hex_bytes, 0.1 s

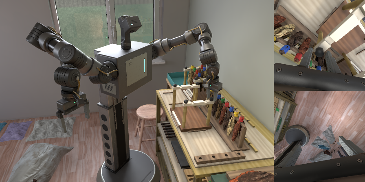R -269 527 751, 0 100 0, -61 0 -79, 110. L 454 685 1210, 11 99 9, -61 0 80, 38. Camera 931, -1 46 89, 100 3 0

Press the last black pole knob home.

8008008008008008000007F58057D3800800800A69
